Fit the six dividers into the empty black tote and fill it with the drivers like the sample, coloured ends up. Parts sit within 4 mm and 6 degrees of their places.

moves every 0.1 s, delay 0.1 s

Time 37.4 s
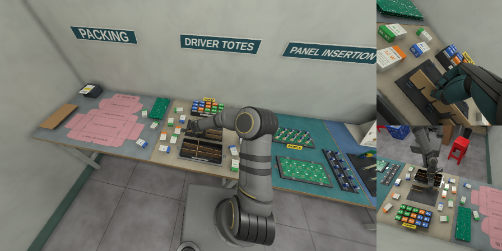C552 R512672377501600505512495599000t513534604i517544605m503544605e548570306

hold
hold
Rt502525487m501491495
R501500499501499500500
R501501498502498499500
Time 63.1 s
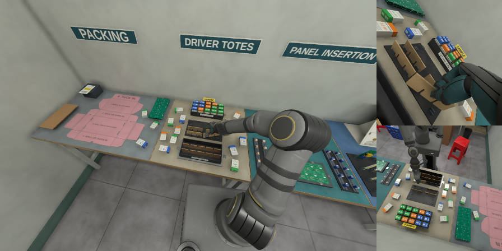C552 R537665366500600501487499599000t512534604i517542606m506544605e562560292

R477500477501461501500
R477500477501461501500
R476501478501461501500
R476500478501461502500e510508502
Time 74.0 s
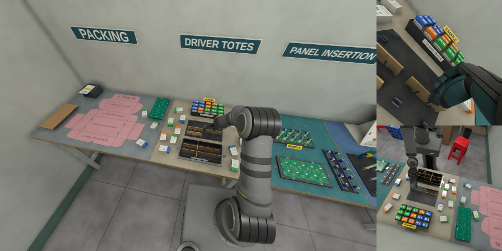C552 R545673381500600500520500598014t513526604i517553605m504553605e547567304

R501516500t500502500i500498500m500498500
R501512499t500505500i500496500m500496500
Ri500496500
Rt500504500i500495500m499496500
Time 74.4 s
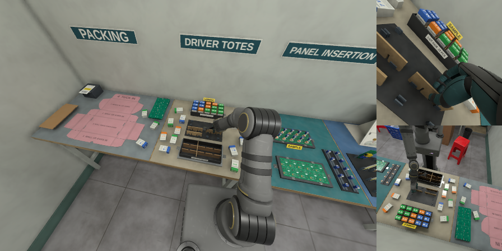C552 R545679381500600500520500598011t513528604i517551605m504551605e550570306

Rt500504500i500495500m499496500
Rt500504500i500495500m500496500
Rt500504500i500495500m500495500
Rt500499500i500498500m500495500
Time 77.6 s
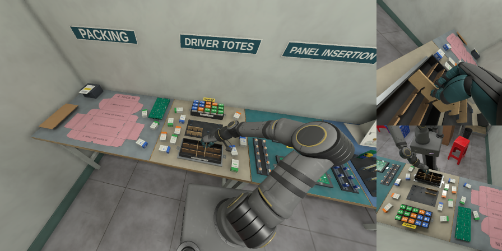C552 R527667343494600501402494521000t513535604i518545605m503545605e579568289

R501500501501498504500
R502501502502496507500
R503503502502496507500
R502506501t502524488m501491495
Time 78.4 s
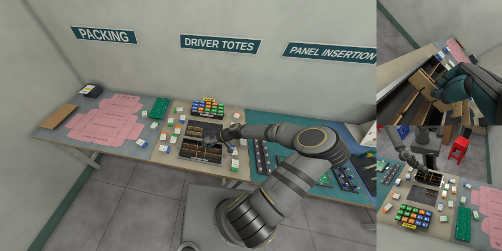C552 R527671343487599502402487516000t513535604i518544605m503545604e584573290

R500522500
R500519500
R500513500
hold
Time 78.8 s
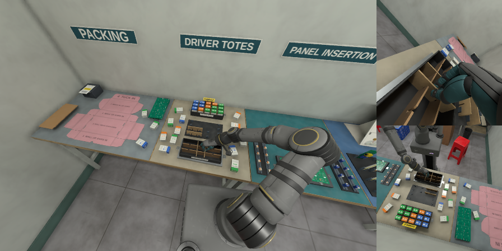C552 R527678343487599502402487516000t513535604i518544605m503545604e586579293

hold
hold
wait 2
R500500500t501513495i499490496m501495498
Rt500501500i500499500m500499500
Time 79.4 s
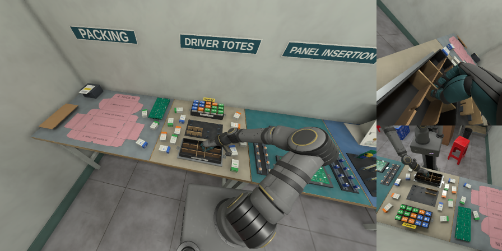C552 R527679343487599503402487517000t513535604i518544605m503545604e586580294

R500501500t500499500i500501500m500501500
Rt500499500i500502500m500502500
Rt500498499i500502499m500502499
R501498500500501500500t500498500i500503500m500503500
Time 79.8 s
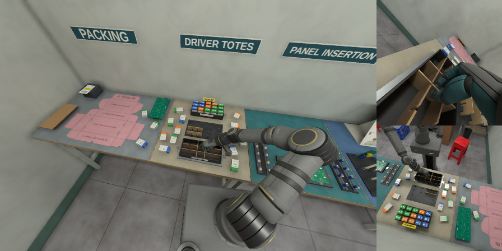C552 R527679343487599503402487517001t513532604i518547606m503547605e586580294

R500488501500503500500t500494500i500506500m500505500
R500476502500507499500
R497463507500514499500
R494459512499522498500m501502500
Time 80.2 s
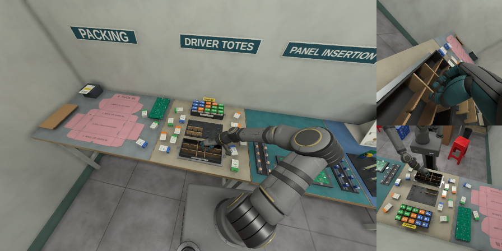C552 R527674344488599503403488521011t513528604i518552605m503551605e586577292

R490464520499531498500
R487475527499537497500
R484487533498541498500
R483495535498542498500
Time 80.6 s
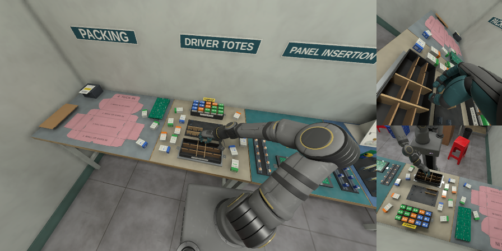C552 R524663351493600506418491556013t513527604i518553605m504553605e580566286

R483499536497542498500
R483501536498541498500e443488520
R483500537498541498500e435491519
R483501537498542498500e437498518
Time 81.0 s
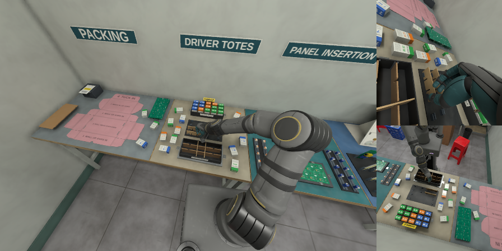C552 R518662364497600504455495589013t513527604i518553605m504553605e564561292

R484507536497542499500e448509522
R486516531497540499500
R490525522497533499500
R495529513498525499500
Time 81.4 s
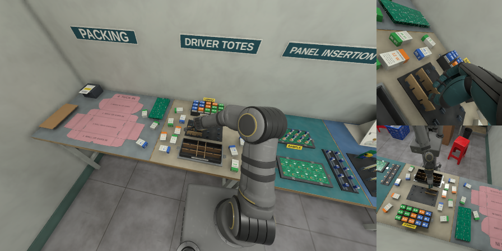C552 R513666375500600501503499600013t513527604i518553605m504553605e546563300

R498522506499514499500
hold
hold
hold
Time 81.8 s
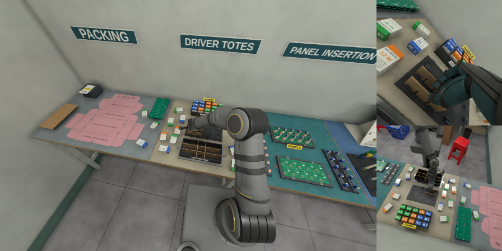C552 R512673377501600500520500598013t513527604i518553605m504553605e542570306

R501506500
R500512499501500501500
R500517499
R500517499t500502501i500497500m500498501
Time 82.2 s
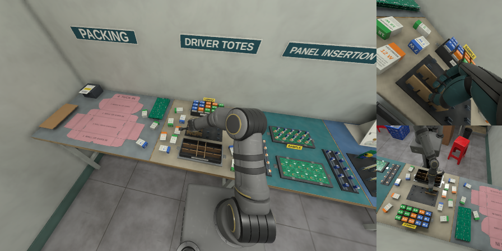C552 R511675377500600500520500598013t513527604i518553605m504553605e541571307

R501512500t500504501i500495500m500496501
Rt500504500i500495500m500496500
Rt500506500i500494500m500494500
Rt500506500i499494500m500494500
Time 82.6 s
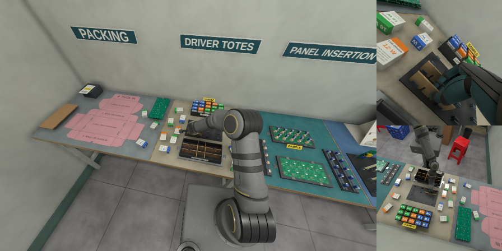C552 R511679377500600500520500598006t513530605i518548606m504549605e540574309

Ri499494500m500495500
R501497500t500505498i499496498m500498499
R501489500t501516493i499490495m500496497
R501479499t503526486i499484491m500493495
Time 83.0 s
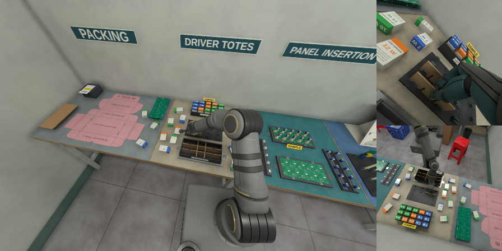C552 R511679377500600501520500598000t513532605i517544606m504545606e540574309

R501468498500498500500t504528485i499482491m500491495
R504463495500495500500i499481490
R511469488501484500500
R518480479501473500500t503526486
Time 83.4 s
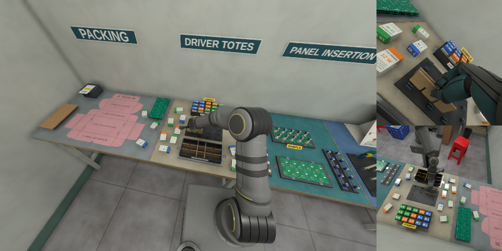C552 R512668376500600501517499599000t513535604i517545605m502545605e542568304

R523492471501465500500
R525498467500462500500
R526501465500461501500
R526501466500460501500
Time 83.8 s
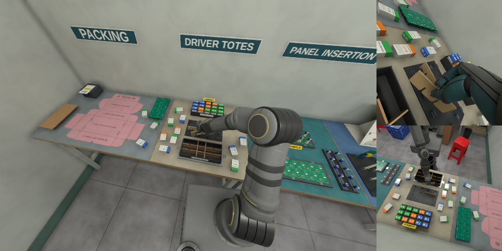C552 R519665367500600502476498597000t513535604i517545605m502545605e550560296

R526500467501461502500
R525499468501461501500
R525499469501461502500
R525500469501460502500e536513481
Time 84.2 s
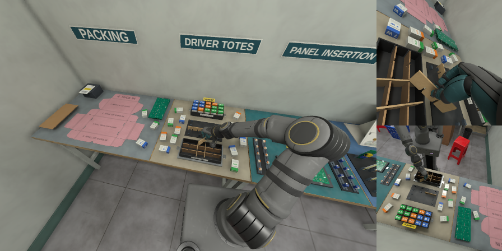C552 R528665355498600502434497575000t513535604i517545605m502545605e572563289

R525501470501461502500
R524501471501462502500
R519504476500468502500
R515505483500476502500
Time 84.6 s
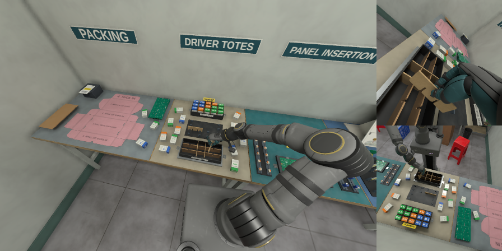C552 R536665344495600502407494537000t513535604i517545605m502545605e583566282

R508505491500486501500
hold
hold
hold
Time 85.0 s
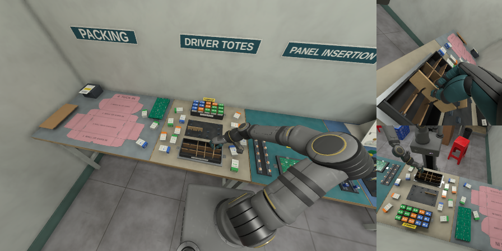C552 R539667340494600501402493520000t513535604i517545605m502545605e586569282

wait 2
R501503502499498502500
R501506502498496503500
R501512502498496503500
R500516501t502526486m502491495
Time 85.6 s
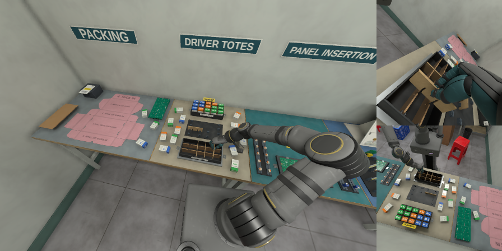C552 R539668341491600500402491518000t513535604i517545605m502545605e587571283

R500520500
R501522500
R500522500
R500520501
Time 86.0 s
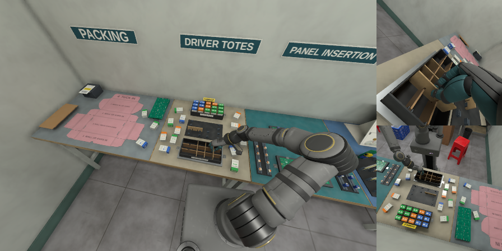C552 R539675341490600499402491517000t512535604i517544605m503545605e589576287

R500513500
hold
hold
hold
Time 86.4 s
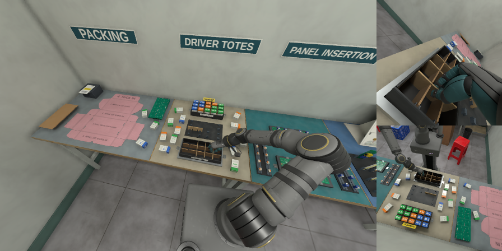C552 R539679341490600499402491517000t512535604i517544605m503545605e590580289

R500501501t501513495i499490496m500495498
Rt499500500i500499500m500499500
Rt500499500i500501500m500501500
Rt500499500i500501500m500502500
Rt500499500i500502500m500503500
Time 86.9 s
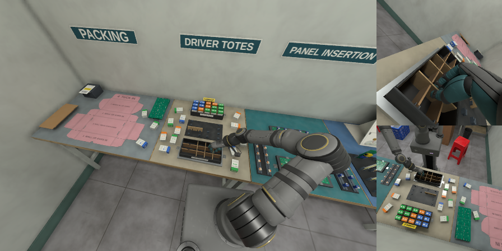C552 R539679341491600499402491517000t512533604i517546606m503546605e590580289

R500499500t500498500i500503500m500503500
R500489500500502500500t500494500i500506500m500505500
R499477502500506500500t500494500
R496464508500513499500
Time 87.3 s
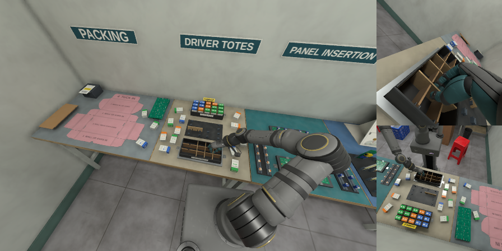C552 R539679341490600499402491517006t512531604i517549606m503549605e590579288

R491459515500521499500
R485463526500530498500m500501500
R479473536500537498500
R475485545500540498500
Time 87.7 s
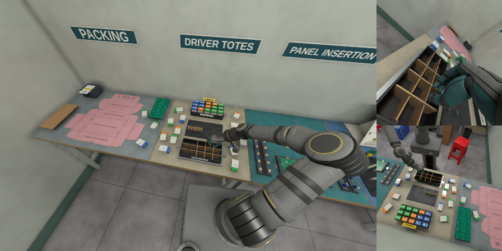C552 R536666346492600501408492539013t512526604i517553606m503552605e585569283

R473494548499541498500
R474499548499540498500
R475501546499539498500
R478500540499534498500
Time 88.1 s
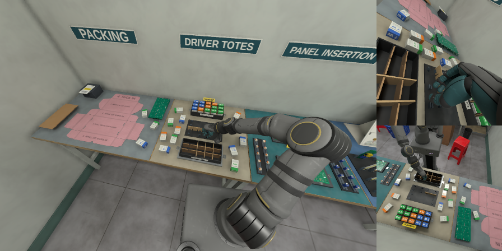C552 R528662361496600502437496577014t512526604i517553606m503553605e571563290

R481500534500529498500
R484500529500525498500
R486502527499523499500
R486505527499524499500
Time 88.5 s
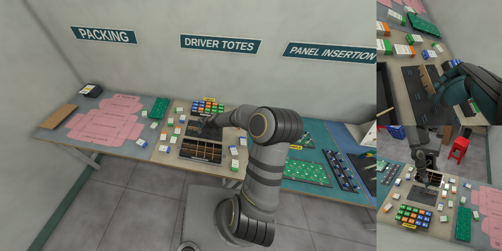C552 R521663374498600502470498595014t512526604i517553606m503553605e548560297

R486510528499526499500
R485513528500527498500e409539498
R488517523500524498500e422547497
R491522516500520498500e441548497
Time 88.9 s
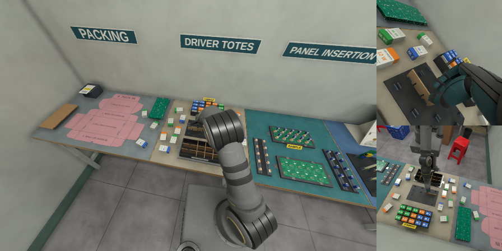C552 R516666383498600500500500600014t512526604i517553606m503553605e519568298

R496519508500513498500e464535498
Re483519499
R501503501
hold
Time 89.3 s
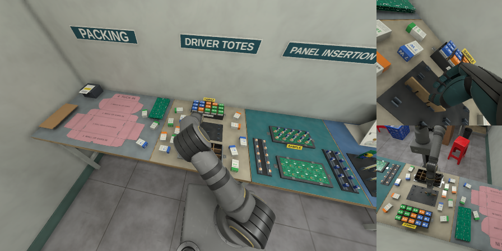C552 R513672387500600500519500598014t512526604i517553606m503553605e504581297

R501500500500500500500
R501500500
R501505500
R502511499
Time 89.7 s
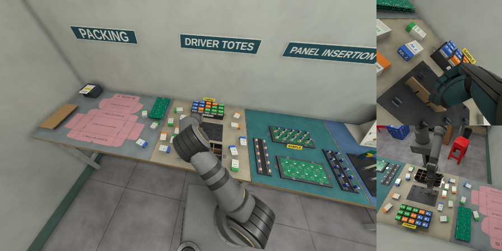C552 R513672387500600500519500598014t512526604i517553606m503553605e504581297

R501516499
R501517499501501501500t500502500i501496500m500498500
R501512499t500505500i501494500m500495500
Ri500494499
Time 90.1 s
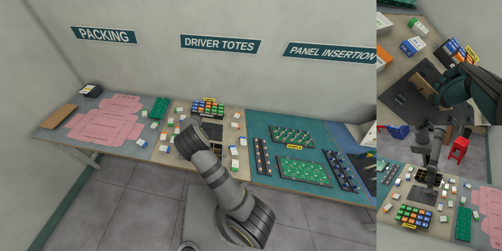C552 R514678387500600500520500598012t512527604i518551606m503552605e504583299

R501501500500500500500t500505500i500493499m500495500
Rt500504500i500494500m500495500
Rt500504500m500495500
Rt501503499i499497499m500499500
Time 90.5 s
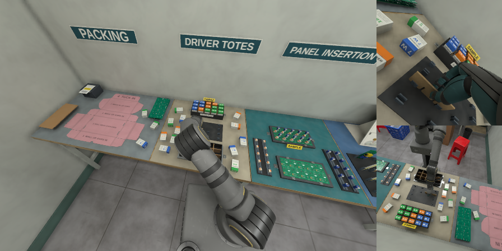C552 R514679387500600500520500598001t512532605i518545606m503546605e504583300

Rt502514494i499491495m501497497
Rt503525488i498485492m501494496
Rt504528485i498482490m501492495
R500498500t503526486i497481490
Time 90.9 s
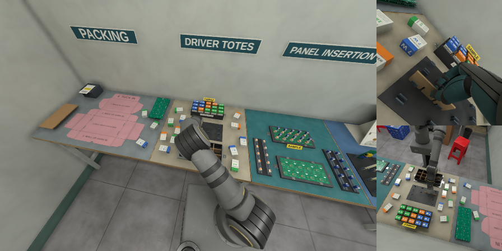C552 R514679387500600500520500598000t513534604i519544605m504545604e504583300

R500490500m500491496
R500480499t503525487
R501468498500498500500
R501464496500495500500
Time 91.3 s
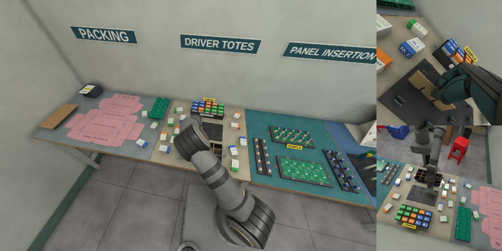C552 R513675387500600500520500598000t513534604i519544605m503545605e504582298

R499470487500485500500
R496482476500475500500
R494492470501468500500
R493495471501467500500
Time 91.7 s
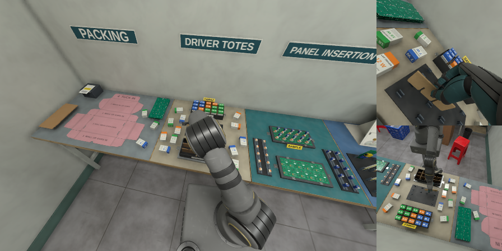C552 R513666382500600500500500600000t513534604i518544605m503545605e512570296

R492496472501466501500
R492496471501465501500
R492497469501463502500
R491497468502462502500
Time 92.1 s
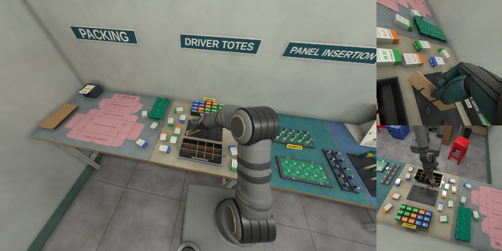C552 R510665371500600502460498592000t513534604i518544605m503545605e540562298

R491499467501461502500
R491499466501460503500
R492500466500460503500e541516500
R492501466500461503500e532516501
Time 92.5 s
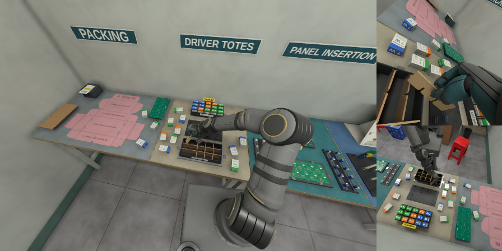C552 R506665360497600503423496563000t513534604i518544605m503545605e561564298

R493502469500464502500e522515503
R494505475500470502500
R497506483499479501500
R498504491499489501500
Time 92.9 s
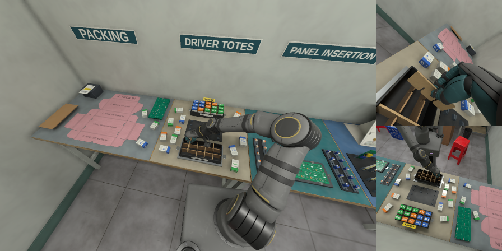C552 R503666349494600502404494527000t513534604i518544605m503545605e571570298

hold
hold
hold
R500504502500502501500
R500508503501503502500
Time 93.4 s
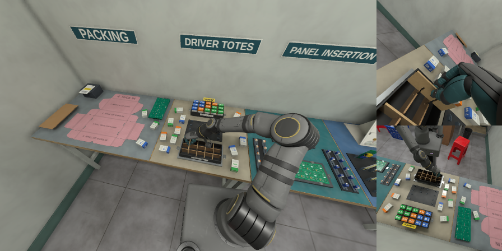C552 R503667348494600501402494521000t513534604i518544605m503545605e572572299

R500513503
R501516501
R501519500
R501521500
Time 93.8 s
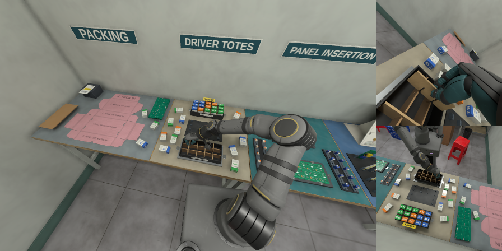C552 R503670349492600502403492523000t513535604i518544605m503545605e573575301

R500522501
R500519500
R500512500
hold
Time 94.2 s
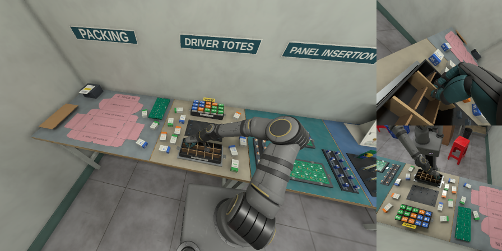C552 R503678349492600502403492523000t513534604i518544605m503545605e574580304

R501501500
hold
hold
R500501500t502513495i498490496m501495498
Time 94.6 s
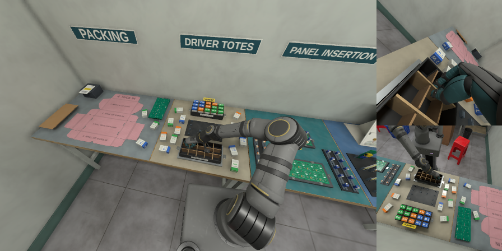C552 R503679349492600502403492523000t513535604i518544605m503545605e574581305

Rt500499500i500499500m500499500
Ri500501500m500501500
Rt500499500i501501500m500502500
Rt500499500i500502500m500503500
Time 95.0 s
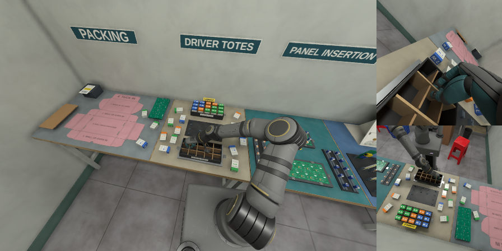C552 R503679349492600502403492523000t512532604i518545606m503545605e574581305

Rt500498500i500503500m500503500
R500494500t500493500i500507499m500506500
R500487500
R501478500t500496500m500503500
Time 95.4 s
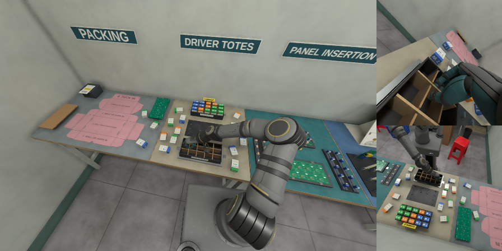C552 R503679349492600502403492523006t512530604i518548605m503549605e574581305

R501473500i499502501
R501474500
R500480500
R500489500
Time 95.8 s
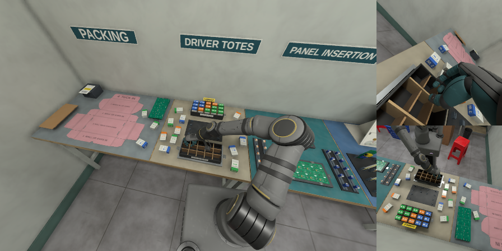C552 R503671349492600503403492523014t512526604i518553606m503552605e574575301

hold
hold
hold
hold
Rt500496501i500505501m500497498
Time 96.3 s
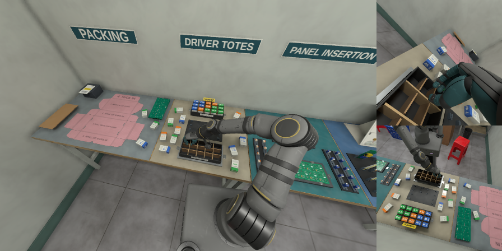C552 R503668349492600502403492523014t512526604i518553606m503552605e573574300

Rt500485503i499517502m501488488
Rt500473501i497529500m501483472
Rt501469498i496530497m501490465
Rt500477497i496520496m501496471
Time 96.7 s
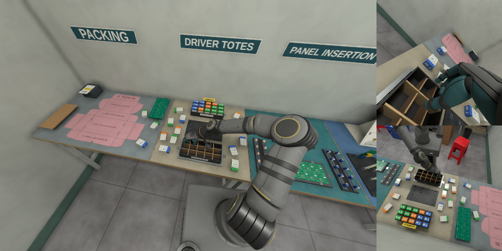C552 R503668349492600502403492523035t512508606i516575608m504537586e573574300

Rt501487497
Rm500500493
hold
R500499501t500506501i500497501m500500499
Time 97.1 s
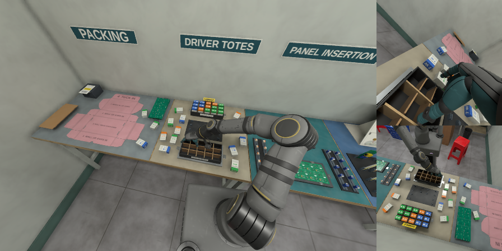C552 R503668349492600502403492523059t513491603i513589604m505537563e573574300

R494500506499500500500t499512501i500492501
R487501514497499500500t500516501i500489501
R476502524495498499500t500513500i500488500
R468503532493498499500t500505500i500490500
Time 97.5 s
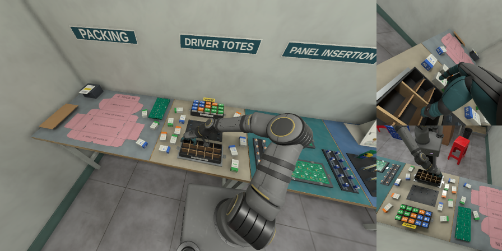C552 R500669352492600500403492523042t513503605i513579605m505537563e571574302

R463504537492498498500t500503500i500495500
R461505539491497499500t500504500
R463507538491497498500t500502500i500498500
R466511535492497499500
